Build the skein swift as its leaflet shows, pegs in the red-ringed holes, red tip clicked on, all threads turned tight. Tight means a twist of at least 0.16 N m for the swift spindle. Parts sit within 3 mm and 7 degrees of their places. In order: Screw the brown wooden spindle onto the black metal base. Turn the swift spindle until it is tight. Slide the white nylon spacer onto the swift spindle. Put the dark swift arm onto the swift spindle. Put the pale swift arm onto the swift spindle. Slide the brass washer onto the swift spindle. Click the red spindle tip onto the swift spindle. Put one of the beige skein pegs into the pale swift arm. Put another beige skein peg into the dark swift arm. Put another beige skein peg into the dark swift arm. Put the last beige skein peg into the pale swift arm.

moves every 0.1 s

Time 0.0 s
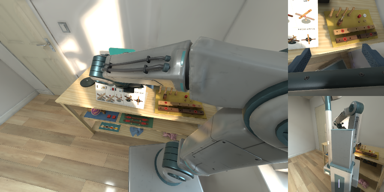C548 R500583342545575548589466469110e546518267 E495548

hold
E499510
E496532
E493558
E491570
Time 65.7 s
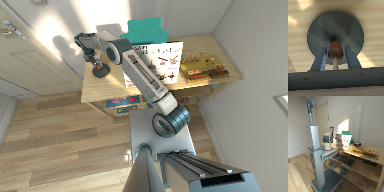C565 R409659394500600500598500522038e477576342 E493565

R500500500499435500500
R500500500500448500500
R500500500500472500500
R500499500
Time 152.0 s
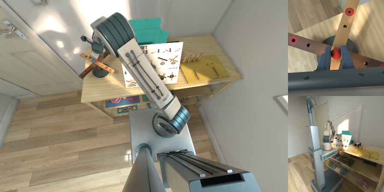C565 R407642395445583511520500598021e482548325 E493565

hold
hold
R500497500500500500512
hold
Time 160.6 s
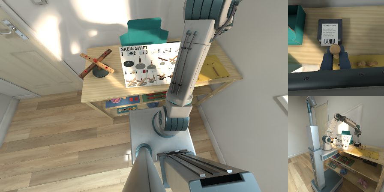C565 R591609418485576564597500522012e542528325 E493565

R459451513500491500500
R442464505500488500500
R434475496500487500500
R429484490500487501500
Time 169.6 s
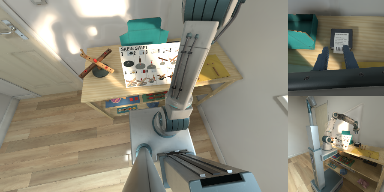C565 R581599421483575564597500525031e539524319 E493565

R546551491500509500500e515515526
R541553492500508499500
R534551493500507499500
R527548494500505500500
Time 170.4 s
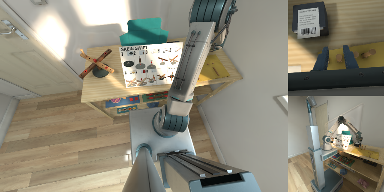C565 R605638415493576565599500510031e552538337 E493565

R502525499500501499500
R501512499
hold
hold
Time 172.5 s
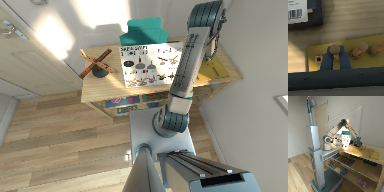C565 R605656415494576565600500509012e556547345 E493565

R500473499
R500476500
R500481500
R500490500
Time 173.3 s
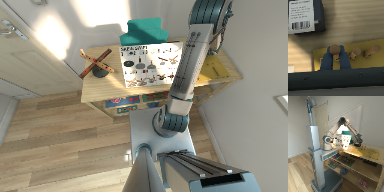C565 R605645415494576565600500509012e554542340 E493565

R497464500500499501500
R492445501500498500500
R486438501500497500500e480475474
R477435504500496500500
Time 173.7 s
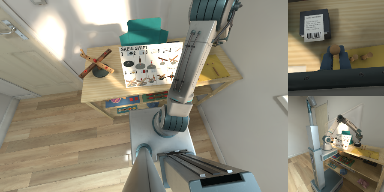C565 R601624416492575565599500512012e549533332 E493565

R469438504500494500500
R457447503500491500500
R447457501500489501500
R437469499500488501500
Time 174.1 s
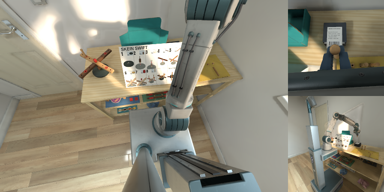C565 R583604417484575564597500524012e541525320 E493565

R433478497500487500500
R430485495500486500500
R429488494500485500500
R429492493499485501500
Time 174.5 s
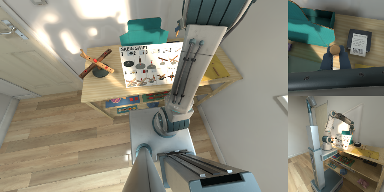C565 R555597416473575560591499542012e535520309 E493565

R429494493500485501500
R429496493500486500500
R429497492500486500500
R428498491500486500500
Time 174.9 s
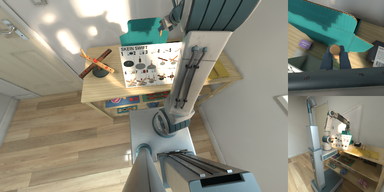C565 R527596413461575553581500559012e531518303 E493565

R429499490500486500500
R429500489500485500500
R430501488500485500500
R430503486500486501500
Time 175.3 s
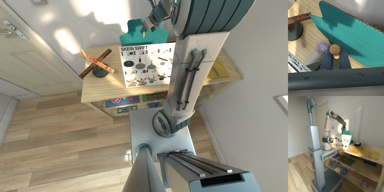C565 R498596409452576544567499574012e528517301 E493565

R430503485500486501500e483503502
R430504483500486500500
R431505483500486500500
R432506481500487500500
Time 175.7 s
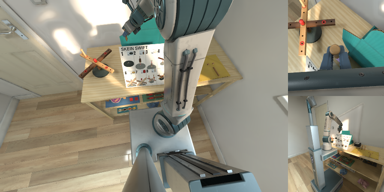C565 R471598403444576534552500585012e521518302 E493565

R433507479500487500500
R433508477500486500500
R434510476500486500500
R435511474500487501500
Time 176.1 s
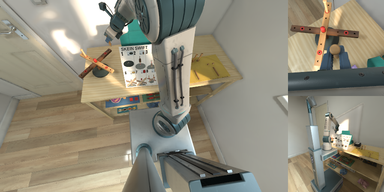C565 R444601394439576523535500594012e513521305 E493565

R435513472500487501500
R437515471500488500500
R438516472500488500500
R440520472500488500500
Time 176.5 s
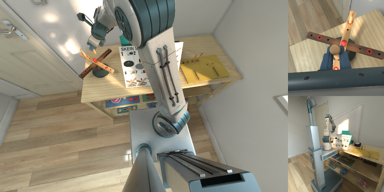C565 R418608383436576512519500598012e503526309 E493565

R445522474500489501500
R454523479500491501500
R464522483500493501500
R472522486500494500500e479515506
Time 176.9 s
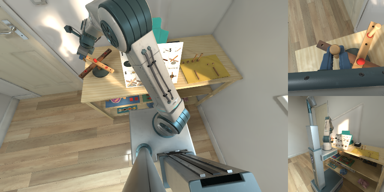C565 R401617375435575504507500600012e493532313 E493565

R476522489500495500500
R481525491500496500500
R485528493500497500500
R490529495500498500500
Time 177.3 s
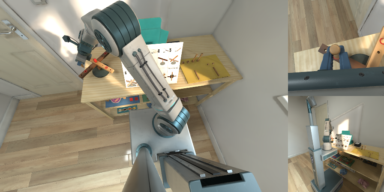C565 R393627371435576501501500600012e486538316 E493565

R494526497
R498516499
R500506500
hold
hold
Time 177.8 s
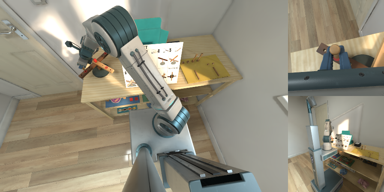C565 R392633371435576500501500600012e484541318 E493565

hold
R500503500
R500506500
R500508500
R501508500
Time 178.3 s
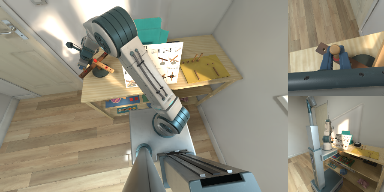C565 R392635371435576500501500600012e484542319 E493565

R501509499
R500510499
R500507500
hold
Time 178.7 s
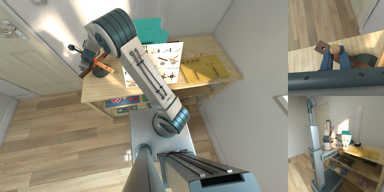C565 R392639371435576500501500600012e483543320 E493565

hold
R500499500
hold
R500499500500499500530
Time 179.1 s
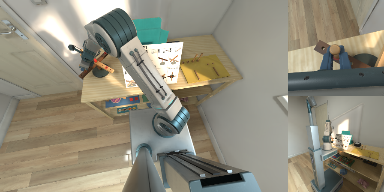C565 R392639371435576500501500600018e483543320 E493565

hold
R500500500
hold
R500492500
R500477500
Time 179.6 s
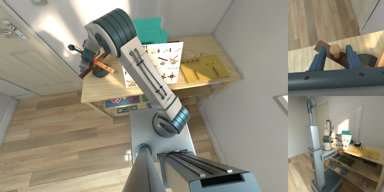C565 R392638371435576500500500600042e483543320 E493565

R503458501500501500500
R509445503500502500500
R520440510500504500488
R533444516500507499500
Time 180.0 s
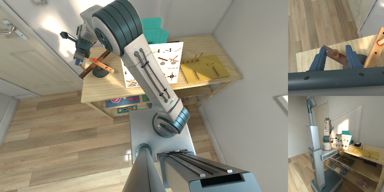C565 R395618372435576502503500600030e489535314 E493565

R543452522500509498500
R550458525500510498500
R553464528500510498500
R556467529500511498500
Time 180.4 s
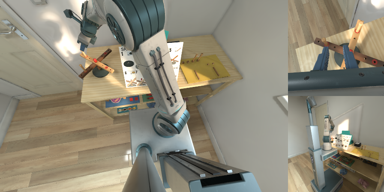C565 R414601382437577510516500599030e500527308 E493565

R557470529499512498500
R558471529499512498500
R558473530499512498500
R559475530499512498500
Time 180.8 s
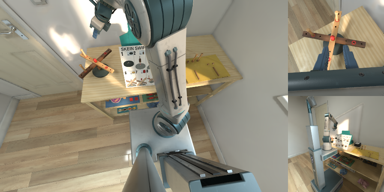C565 R434590392441578518530500596030e510522304 E493565

R560476529499512498500
R562478528499512497500
R563480526499513497500e511496498
R564483525499513497500
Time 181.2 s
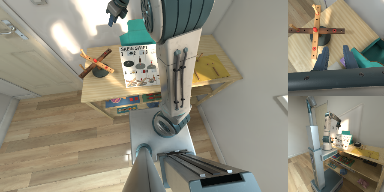C565 R462580404448581528547500588030e516520303 E493565

R564485524499513498500
R566488522499513498500
R568491520498514497500
R569494517498514497500
